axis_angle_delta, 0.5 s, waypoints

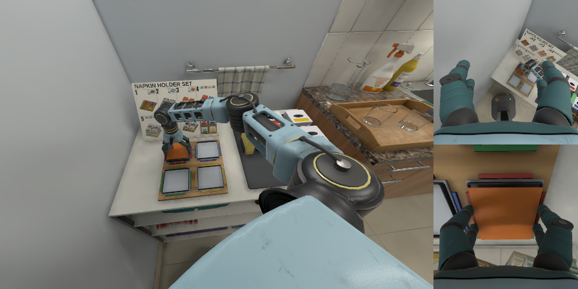R 583 -208 39, 0 0 -100, 57 82 0, 99, tips 19 -58 132, 19 57 132, -19 57 132, -19 -58 132. L 445 30 709, 64 -7 -77, -4 -100 6, 112, tips 19 66 131, 19 -66 131, -19 -66 131, -19 66 131. Base. Head -41 49. Camera 112 -53 600, 49 -44 -75, -66 -75 0

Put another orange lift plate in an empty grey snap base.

right position: -3.0 -1.9 4.1; rotation: 0.98 0.09 0.16 0.5; gripper: 11.1; thumb: 0.0 -0.7 0.0; index: 0.0 0.7 0.0; middle: 0.0 0.7 0.0; ring: 0.0 -0.6 0.0
left position: 0.1 0.0 0.0; rotation: 0.10 0.97 -0.23 0.7
base: 0.0 0.0 0.0
